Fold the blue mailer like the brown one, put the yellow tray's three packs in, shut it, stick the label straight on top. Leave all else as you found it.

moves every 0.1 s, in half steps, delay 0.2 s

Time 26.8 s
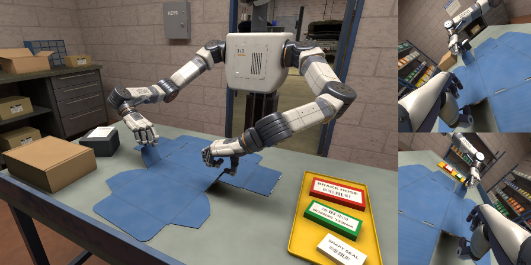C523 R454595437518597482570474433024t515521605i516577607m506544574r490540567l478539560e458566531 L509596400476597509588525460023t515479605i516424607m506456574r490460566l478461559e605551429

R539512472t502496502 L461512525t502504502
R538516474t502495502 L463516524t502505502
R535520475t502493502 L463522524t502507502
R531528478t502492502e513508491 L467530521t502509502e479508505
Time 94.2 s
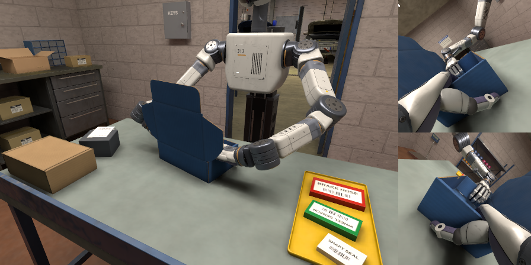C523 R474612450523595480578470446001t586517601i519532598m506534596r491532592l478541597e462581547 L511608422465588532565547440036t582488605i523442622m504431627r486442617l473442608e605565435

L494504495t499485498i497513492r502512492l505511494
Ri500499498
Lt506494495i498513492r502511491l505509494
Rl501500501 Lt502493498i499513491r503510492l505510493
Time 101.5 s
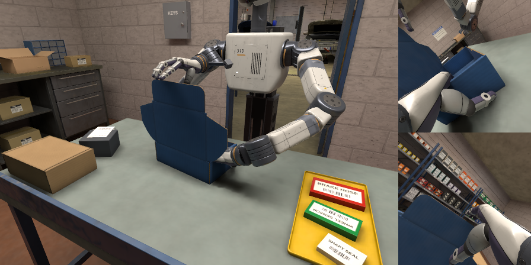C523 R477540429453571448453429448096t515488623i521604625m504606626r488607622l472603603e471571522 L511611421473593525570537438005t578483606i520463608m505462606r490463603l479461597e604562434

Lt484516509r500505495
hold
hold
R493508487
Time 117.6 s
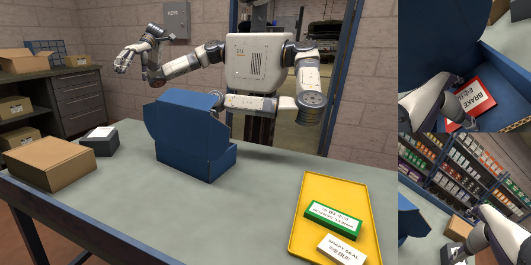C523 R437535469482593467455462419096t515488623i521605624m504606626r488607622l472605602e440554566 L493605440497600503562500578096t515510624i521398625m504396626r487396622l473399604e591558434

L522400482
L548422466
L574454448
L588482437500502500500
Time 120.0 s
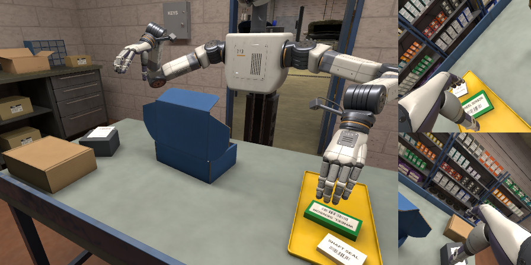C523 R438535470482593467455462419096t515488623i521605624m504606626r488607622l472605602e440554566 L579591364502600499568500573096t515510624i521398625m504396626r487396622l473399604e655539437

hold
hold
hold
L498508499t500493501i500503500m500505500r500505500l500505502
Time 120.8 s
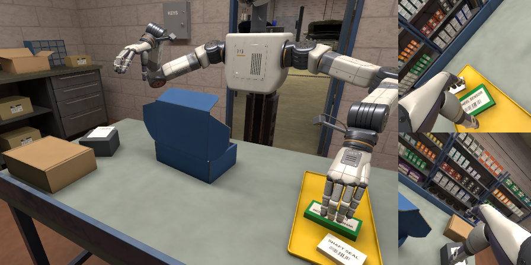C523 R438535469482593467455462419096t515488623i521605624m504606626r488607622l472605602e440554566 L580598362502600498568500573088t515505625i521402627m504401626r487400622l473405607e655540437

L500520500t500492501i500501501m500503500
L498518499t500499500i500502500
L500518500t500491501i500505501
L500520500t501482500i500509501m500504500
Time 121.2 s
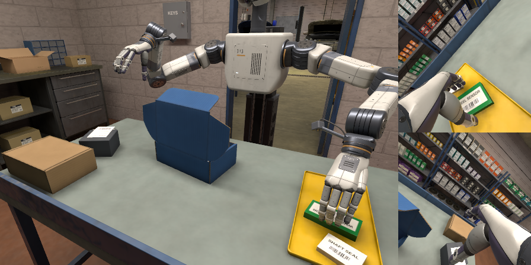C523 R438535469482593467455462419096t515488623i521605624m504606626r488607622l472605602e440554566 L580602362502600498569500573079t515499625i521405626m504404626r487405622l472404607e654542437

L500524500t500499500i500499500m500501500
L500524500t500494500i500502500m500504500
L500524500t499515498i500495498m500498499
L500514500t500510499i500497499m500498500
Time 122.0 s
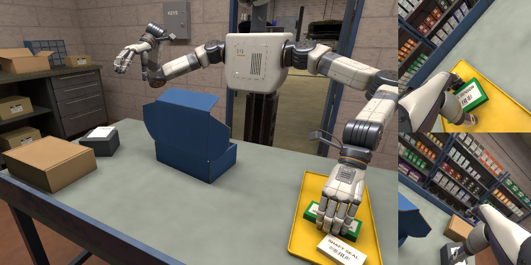C523 R438535470482593467455462419096t515488623i521605624m504606626r488607622l472605602e440554566 L580609363502600498569500573080t515501625i521406625m504406626r487405622l472404607e653544437

Lt500496500i500505500m500504500r500505500l500504502
hold
Lm500504500r500505500l500504502
Lt500497500i500505500m500505500r500505500l500505501
Lt500497500m500505500r500505500l500506501
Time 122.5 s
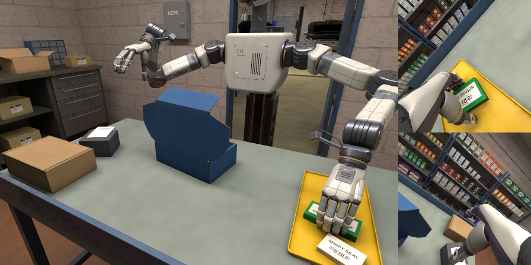C523 R438535469482593467455462419096t515488623i521605624m504606626r488607622l472605602e440554566 L580609363502600498569500573073t515498625i521410625m504409626r487409622l472408608e653544437

Lt500497500i500505500m500505500r500505500l500504500
Lt500497500i500505500m500505500r500505500l500500499
Lt500496500i500505500m500505500r500505500l499497498
Li500505500m500505500r500505500l499497498
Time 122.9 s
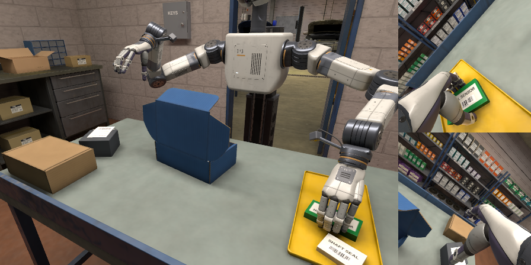C523 R438535469482593467455462419096t515488623i521605624m504606626r488607622l472605602e440554566 L580609363502600498569500573064t515494625i521416625m504415626r487416622l473417611e653544437

Lt499501500i501500500m500505500r501500500l499497498
Lt499499500i501500500m500500499r500501500l499501498
Lt500493500i500502500m500500499l499503498
Lt500487500i500505500m500501500
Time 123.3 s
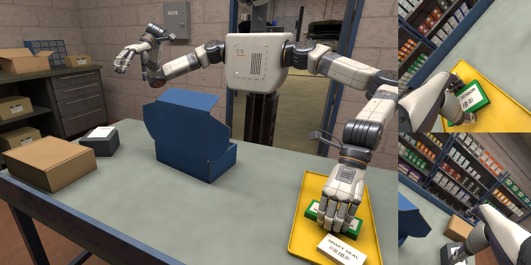C523 R438535469482593467455462419096t515488623i521605624m504606626r488607622l472605602e440554566 L580609363502600498569500573062t515495625i521417625m504418626r488418622l473417611e653544437

Lt501487500i499506500m500503500r500502500
Li500507500m500504500
Li500507499l500501500
Lt500489499
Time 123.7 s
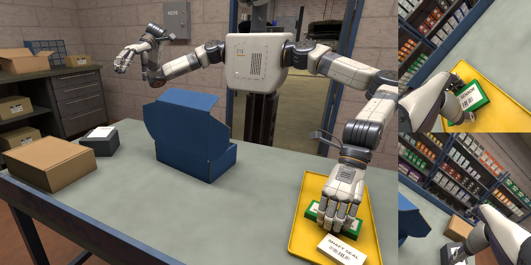C523 R438535469482593467455462419096t515488623i521605624m504606626r488607622l472605602e440554566 L580608363502600498569500572060t516493625i521418626m504418625r487418622l472421609e653544437

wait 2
L500456500
L496412503
L486388515
L469406536
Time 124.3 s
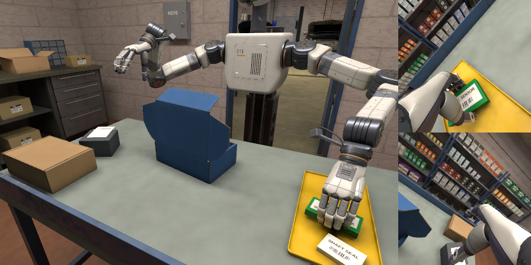C523 R438535469482593467455462419096t515488623i521605624m504606626r488607622l472605602e440554566 L580600362502600498569500573059t516493624i521418625m504418625r487418622l472422609e655541437

L450434555500498500500
L434466572500496500500e496490496
L424484583500496500500e487494491
L424488585
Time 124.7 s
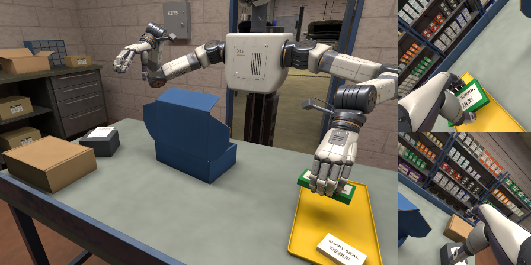C523 R438535469482593467455462419096t515488623i521605624m504606626r488607622l472605602e440554566 L571586373502600498568500574059t516493624i521418625m504418625r487418622l472422609e656538437

L425488585501498498500
L426488584501496498500
L424488583500496500500t499488500
L424490583
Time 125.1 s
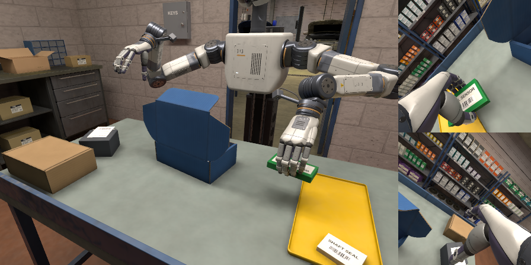C523 R438535469482593467455462419096t515488623i521605624m504606626r488607622l472605602e440554566 L555584390503600498566500575059t516493624i521418625m504418625r487418622l472422609e650539434

L423490582502498501500
L418492582502496501500e424512477
L416494574
L411496569500498500500
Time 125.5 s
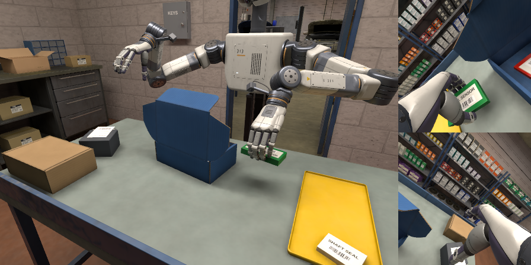C523 R438535469482593467455462419096t515488623i521605624m504606626r488607622l472605602e440554566 L539582407502600498564500577059t515493625i521418625m504418625r487418622l472422609e637542430

L409500568501498498500
L408500566500496500500
L408500568500498500500e391510499
L408500568e393504504
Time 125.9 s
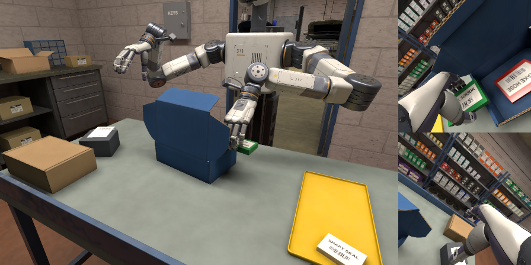C523 R438535469482593467455462419096t515488623i521605624m504606626r488607622l472605602e441554566 L521581421502600498563500578059t515493625i521418625m504418625r487418622l472422609e617546427

L408498566e392500510
L409504564
L419528558
L435556548
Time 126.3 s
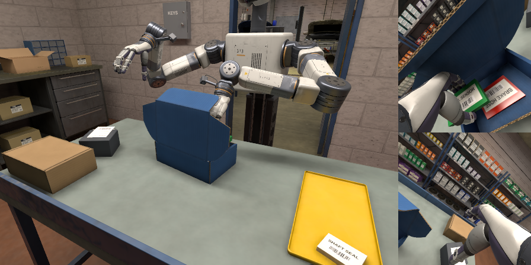C523 R438535469482593467455462419096t515488623i521605624m504606626r488607622l472605602e440554566 L502582434503600498562500578059t515493625i521418625m504418625r487418622l472422609e595546429

L461586528
L486596511e493542519
L500576500
L503542499
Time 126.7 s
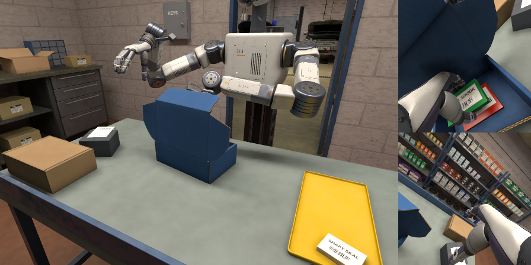C523 R437535470482593467455462419096t515488623i521605624m504606626r488607622l472605602e440554566 L493594440503600498562500578059t515493625i521418625m504418625r487418622l472422609e586552433

L501520498
L500516500
L501510498
hold
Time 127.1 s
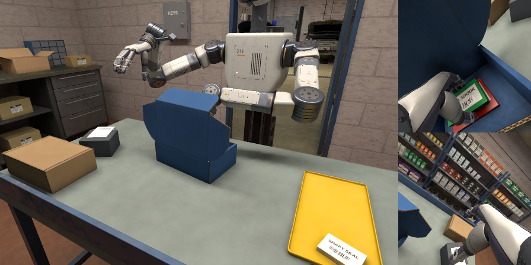C523 R438535469482593467455462419096t515488623i521605624m504606626r488607622l472605602e440554566 L493603440502600498562500578059t515493625i521418625m504418625r487418622l472422609e587557435

hold
hold
L499500502t500491500i500504500m500502500
Lt500497500i500501500m500501500r500501500
Lt500501500i500499500m500499500r500499500l500499500
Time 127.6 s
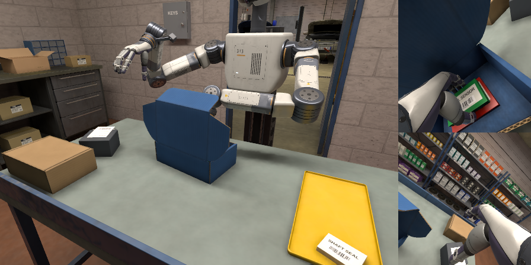C523 R438535469482593467455462419096t515488623i521605624m504606626r488607622l472605602e440554566 L493604440502600498562500578060t515493625i521418625m504418625r487418622l472422609e588557435

Lt500503500i500497500m500497500r500496500l500496500
Lt500505500i500495500m500495500r500494500l500495500
Lt500506500i500492500m500492500r500492500l500487499
Lt500502500i500494500m500494500
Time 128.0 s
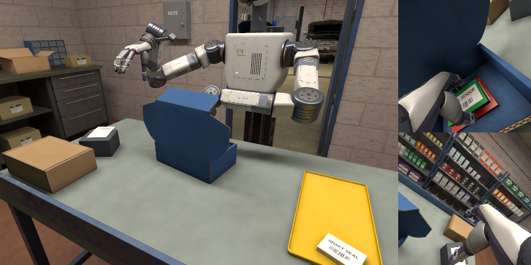C523 R438535469482593467455462419096t515488623i521605624m504606626r488607622l472605602e440554566 L493604440502600498562500578066t515496625i521415625m504415626r487415622l472418609e587557435

Lt500499500
hold
hold
L500494500
L500470500
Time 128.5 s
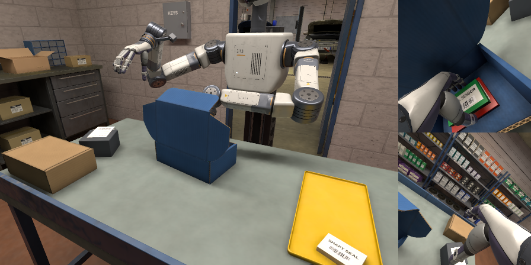C523 R438535469482593467455462419096t515488623i521605624m504606626r488607622l472605602e440554566 L493604440502600498562500578073t516498625i521409625m504409626r487409622l472407608e587557435

L501442498
L504414497e495456484
L511402492
L538418474
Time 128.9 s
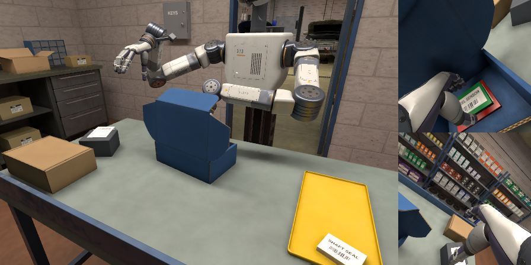C523 R438535469482593467455462419096t515488623i521605624m504606626r488607622l472605602e440554566 L494594440502600498562500578073t516498625i521409625m504409626r487409622l472407608e587553433

L566450453
L585480438500502500500
L592494434500504500500e604490481
L593502435499504497500e608484485
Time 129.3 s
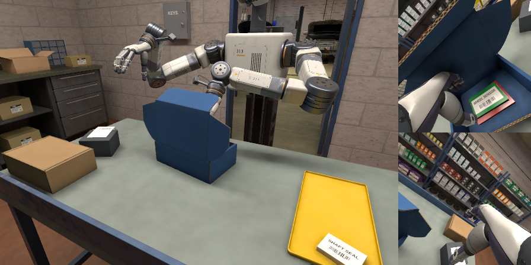C523 R437535469482593467455462419096t515488623i521605624m504606626r488607622l472605602e440554566 L505582432502600498563500578073t516498625i521409625m504409626r487409622l472407608e598547428

L592504434499506497500
L592504434
L592504434500506500500
L587502430500506500500
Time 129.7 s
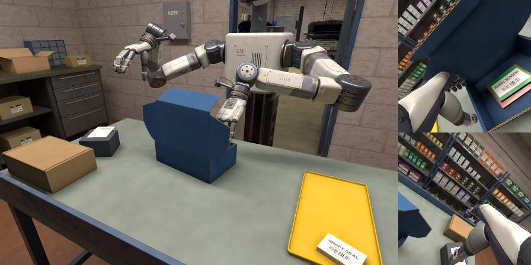C523 R437535470482593467455462419096t515488623i521605624m504606626r488607622l472605602e440554566 L524582419503600497566500575073t516498625i521409625m504409626r487409622l472407608e621545427

L583504425498506499500
L570504414498504499500
L560504407499506497500e550482512
L552504401e534482508
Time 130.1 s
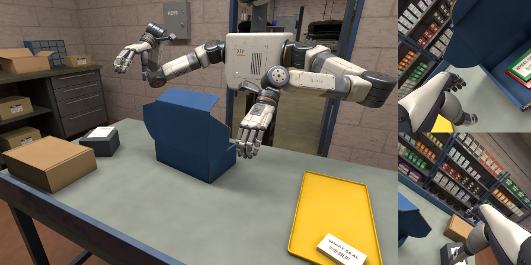C523 R438535469482593467455462419096t515488623i521605624m504606626r488607622l472605602e440554566 L540583404503600496569500573073t516498625i521409625m504409626r487409622l472407608e639542430

L549504399500506500500e524484505
L547504398
L547502398498506499500
L545504397498506499500
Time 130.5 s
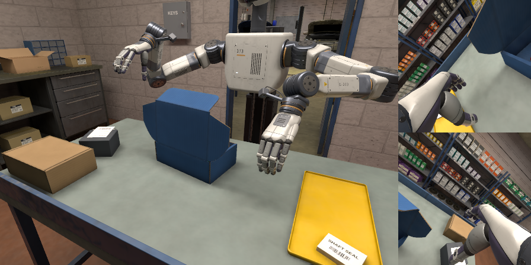C523 R437535469482593467455462419096t515488623i521605624m504606626r488607622l472605602e440554566 L550584386504600497571500570073t516498625i521409625m504409626r487409622l472407608e643539431

L545504397498506499500
L545504397498504499500
L547504398498506499500
L547506398498506499500
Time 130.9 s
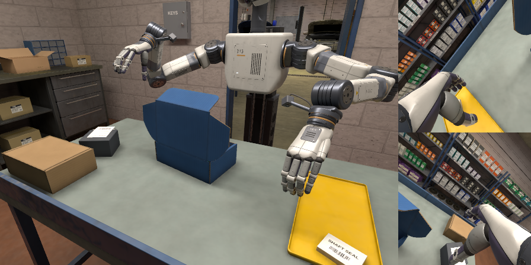C523 R438535469482593467455462419096t515488623i521605624m504606626r488607622l472605602e440554566 L560585362504600496574499567073t516498625i521409625m504409626r487409622l472407608e642539430

L544518404498506499500
L533548427496504498500
L521574454496504498500
L510558480
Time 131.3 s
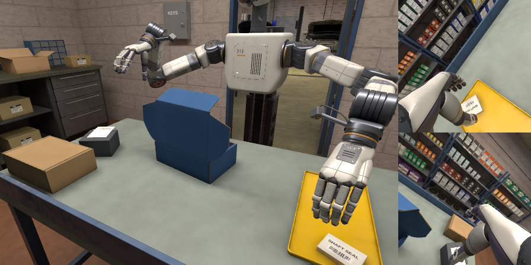C523 R438535469482593467455462419096t515488623i521605624m504606626r488607622l472605602e440554566 L569589344504600495577500564073t516498625i521409625m504409626r487409622l472407608e632541428

L504524493
L502502501
hold
hold
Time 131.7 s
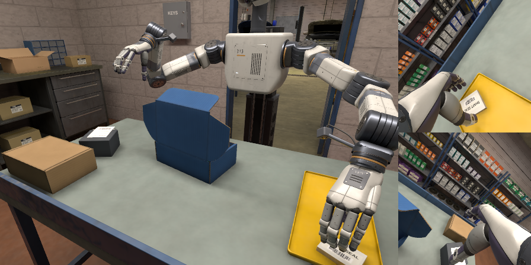C523 R438535469482593467455462419096t515488623i521605624m504606626r488607622l472605602e440554566 L570596341505600494577500563073t516498625i521409625m504409626r487409622l472407608e629543428

L498516499500502500500t500497500i500503500m500501500r500503500l500503501
L496530498500504500500t500485500i499508500m500504499e489504499
L497538501498506499500t500495500i500503500m500502499
L498534499t500483499i500510500m500506500
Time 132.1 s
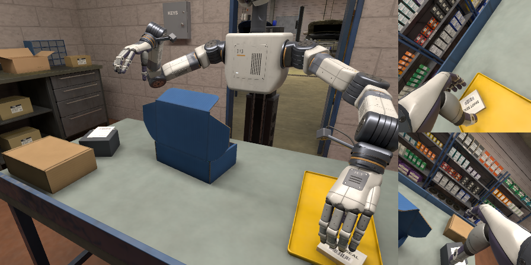C523 R438535469482593467455462419096t515488623i521605624m504606626r488607622l472605602e440554566 L570598341505600494578500563071t516496625i521411625m504410626r487410622l472409609e629544428

L502532501t499506499i500498500m500501500
L500528500t499506500
L500526500m500498500
L499522502t500504500
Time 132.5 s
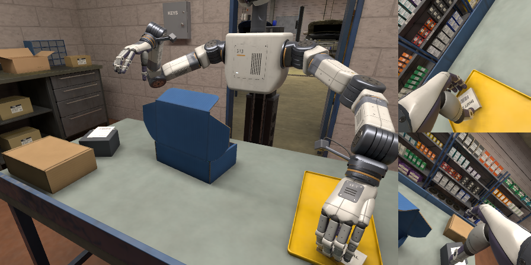C523 R438535469482593467455462419096t515488623i521605624m504606626r488607622l472605602e440554566 L570606341505600493579500561060t515490624i521415625m504414625r487412622l472410609e627547428

L499514502
hold
hold
hold
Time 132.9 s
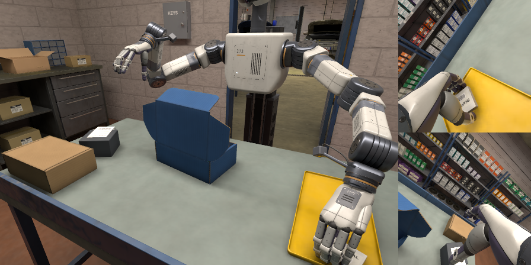C523 R438535470482593467455462419096t515488623i521605624m504606626r488607622l472605602e440554566 L570609341505600493579500561065t515494624i521413625m504413625r487412622l472410609e626548428

Lt500495500i500505500m500505500r500505500l500505500
hold
Lt500495500i500505500m500505500r500505500l500505500
Lt500495500i500505500m500505500r500505500l500505500
Li500505500m500505500r500505500l500505500
Lt500501500i500505500m500500501r500505500l500505500
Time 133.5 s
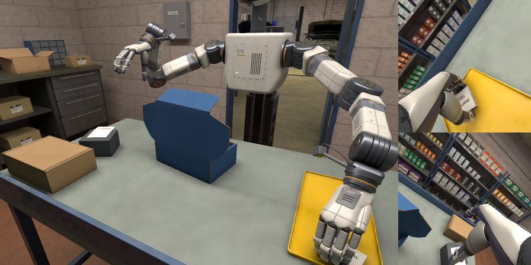C523 R438535470482593467455462419096t515488623i521605624m504606626r488607622l472605602e440554566 L570609341505600493579500561056t515489624i521417625m504418625r487417622l472416609e626548428

Lt500497500i500501500r500504500l500502500
Lt500492500i500502500m500501500r500501500
Lt501486499i500504500m500503499r500501500
hold
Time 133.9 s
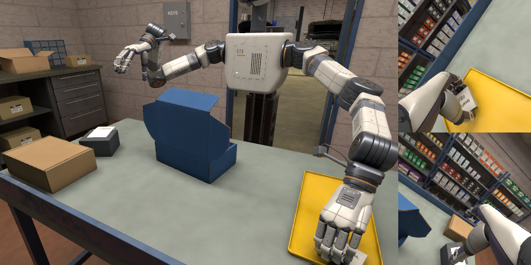C523 R438535470482593467455462419096t515488623i521605624m504606626r488607622l472605602e440554566 L570609341505600493579500561056t515490624i521419625m504419626r487421622l472421609e626548428

Lt500487498i500507499m500504499r500502499l500502500
hold
hold
L501458498i500507500
L499414502
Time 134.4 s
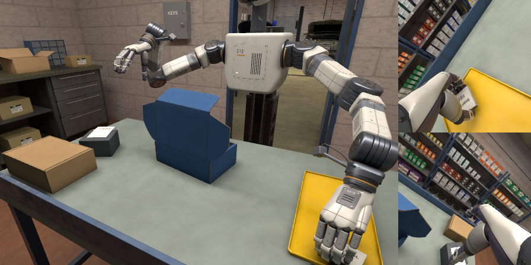C523 R438535469482593467455462419096t515488623i521605624m504606626r488607622l472605602e440554566 L570609341505600493579500561052t515487624i521419625m504419625r487421621l472423609e626548428

L491390518500498500500
L481406542500496500500
L470438568500494500500
L461468586500492500500e551482510
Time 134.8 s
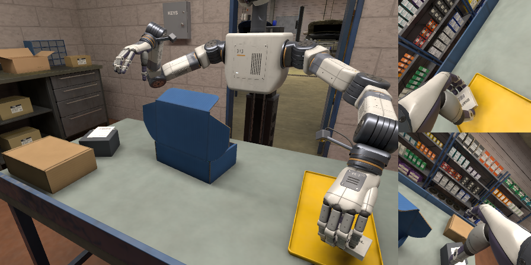C523 R438535469482593467455462419096t515488623i521605624m504606626r488607622l472605602e440554566 L569593344505600493579500562052t515487624i521419625m504419625r487421621l472423609e633541428

L455486598503492499500e542484510
L454488600502492501500e531492509
L452490604502492501500e522500509
L453490602500492500500e512498504
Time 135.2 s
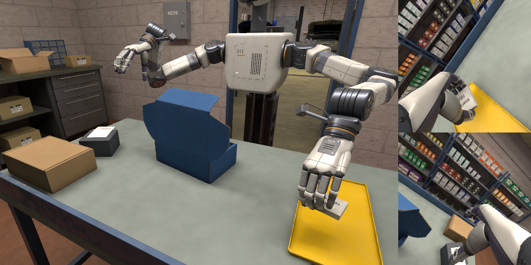C523 R438535469482593467455462419096t515488623i521605624m504606626r488607622l472605602e440554566 L561586361506600493575500566052t515487624i521419625m504419625r487421621l472423609e642538430

L454490600500492500500t499488499
L454492600502492501500
L454490600502492501500
L451490601503492499500
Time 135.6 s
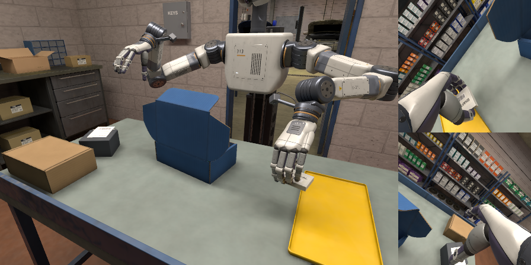C523 R438535470482593467455462419096t515488623i521605624m504606626r488607622l472605602e440554566 L553584379506600493572501569052t515487624i521419625m504419625r487421621l472423609e644538431

L448490599501492498500
L443492595500492500500
L433494587500492500500
L424498580502492501500e412512484
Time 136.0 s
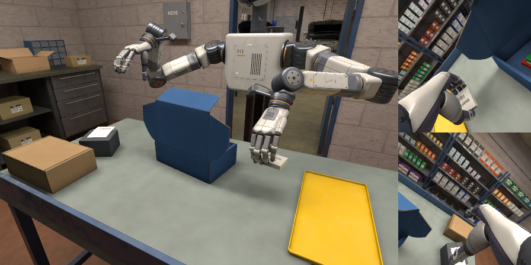C523 R438535469482593467455462419096t515488623i521605624m504606626r488607622l472605602e440554566 L542582402507600494567500574052t515487624i521419625m504419625r487421621l472423609e637541429

L415500571503492499500e402510486
L410500567e394510491
L409500564500496500500e394512498
L409500564e393508504
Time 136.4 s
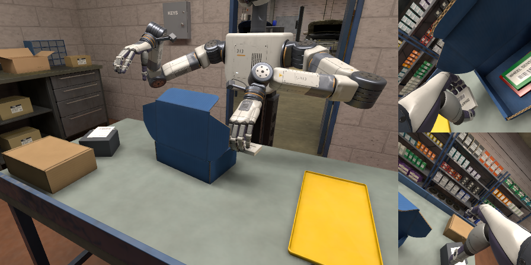C523 R438535469482593467455462419096t515488623i521605624m504606626r488607622l472605602e441554566 L526581417507600495563500578052t515487624i521419625m504419625r487421621l472423609e618544426

L410500562500500500500
L411502565
L413512566
L421528559
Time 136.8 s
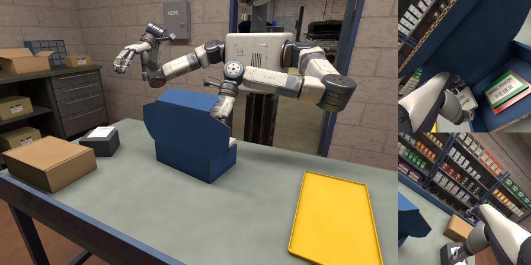C523 R438535469482593467455462419096t515488623i521605624m504606626r488607622l472605602e440554566 L507581430507600495562500578052t515487624i521419625m504419625r487421621l472423609e596545428

L447562538e449528526
L476586517e481536520
L495572502e501532512
L500540500e504518506
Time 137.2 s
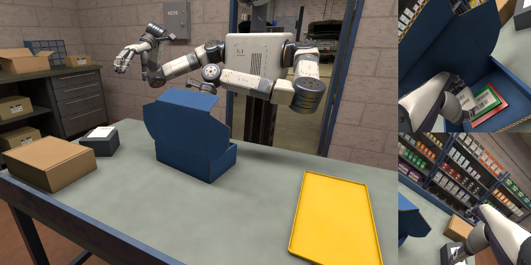C523 R437535470482593467455462419096t515488623i521605624m504606626r488607622l472605602e440554566 L494590440507600495562499578052t515487624i521419625m504419625r487421621l472423609e584551433

L500520500
L500516500
L500512500
hold
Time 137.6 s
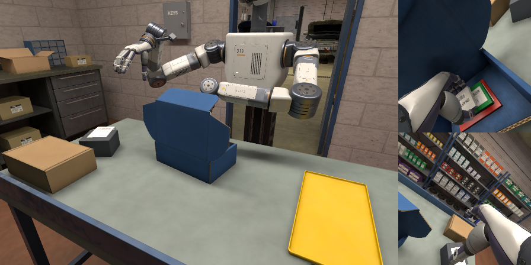C523 R438535469482593467455462419096t515488623i521605624m504606626r488607622l472605602e441554566 L493599440507600495562500578052t515487624i521419625m504419625r487421621l472423609e585554434

hold
hold
L500498500
hold
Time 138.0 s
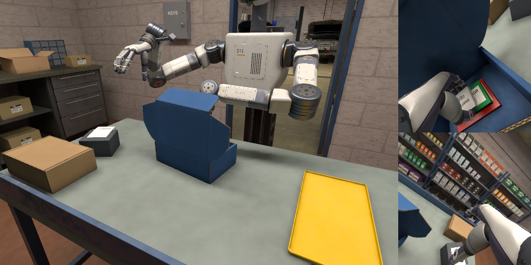C523 R438535470482593467455462419096t515488623i521605624m504606626r488607622l472605602e441554566 L493600440507600495562500578052t515487624i521419625m504419625r487421621l472423609e585554435

hold
L500498500
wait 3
R497508496494500486500t500511501i500485501m500489499r500488500l500491505 Lt500494500i500503500m500502500r500501500
R496516494488502471500 Lt500501500i500501500m500501500r500501500
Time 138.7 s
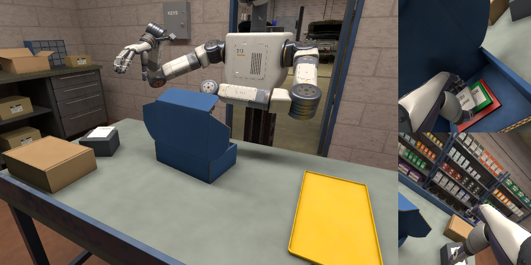C523 R438535469482593467455462419096t515488623i521605624m504606626r488607622l472605602e441554566 L493599440507600495562500578052t515487624i521419625m504419625r487421621l472423609e585554435

R496522491482502464500t500514501i500487500m500489500r500489500l500491504 Lt500502500i500498500m500498500r500498500l500498500
R496522491482502464500t500512500i500490500m500488500r500489500l500490504 L500496500t500504500i500496500m500495500r500495500l500495500
R496522491482502464500t500512500i500488500m500488500r500489500l500491502 L501472498t500504500i500494500m500494500r500493500l500489500
R496522491482502464500t500512500i500488500m500488500r500489500l500485502 L503444499i500496500m500496500
